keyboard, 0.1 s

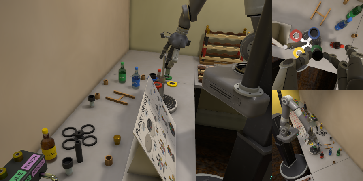R 196 416 1119, -26 97 2, -3 -3 100, 30, tips 0 -28 176, 30 96 176, 0 25 178, -30 95 177. Base. Camera 660, 2 47 88, 100 -3 0

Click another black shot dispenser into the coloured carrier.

> x15
